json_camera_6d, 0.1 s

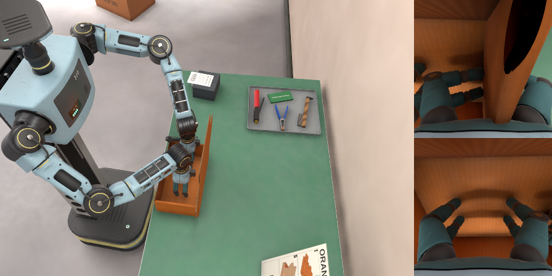R -95 188 1334, 1 57 82, 15 -81 56, 75, tips 19 -45 131, 19 47 131, -19 47 131, -19 -44 131. L -76 74 1423, 1 54 84, 13 -83 54, 7, tips 19 18 107, 19 -6 103, -19 -6 104, -19 18 106. Base. Camera 1220, 0 -57 -82
{"right": {"position": [-0.095, 0.188, 1.334], "rotation": [-0.988, -0.122, 0.096, 0.155, -0.812, 0.563], "gripper": 0.075, "thumb": [0.019, -0.045, 0.131], "index": [0.019, 0.047, 0.131], "middle": [-0.019, 0.047, 0.131], "ring": [-0.019, -0.044, 0.131]}, "left": {"position": [-0.076, 0.074, 1.423], "rotation": [-0.991, -0.104, 0.083, 0.133, -0.834, 0.536], "gripper": 0.007, "thumb": [0.019, 0.018, 0.107], "index": [0.019, -0.006, 0.103], "middle": [-0.019, -0.006, 0.104], "ring": [-0.019, 0.018, 0.106]}, "base": [0.000, 0.000, 0.000]}

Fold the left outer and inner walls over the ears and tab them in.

{"right": {"position": [-0.095, 0.194, 1.339], "rotation": [-0.987, -0.127, 0.093, 0.158, -0.815, 0.558], "gripper": 0.075, "thumb": [0.019, -0.045, 0.131], "index": [0.019, 0.046, 0.131], "middle": [-0.019, 0.046, 0.131], "ring": [-0.019, -0.046, 0.131]}, "left": {"position": [-0.076, 0.079, 1.437], "rotation": [-0.991, -0.109, 0.076, 0.132, -0.814, 0.565], "gripper": 0.007, "thumb": [0.019, 0.016, 0.106], "index": [0.019, -0.007, 0.102], "middle": [-0.019, -0.006, 0.103], "ring": [-0.019, 0.016, 0.105]}, "base": [0.000, 0.000, 0.000]}
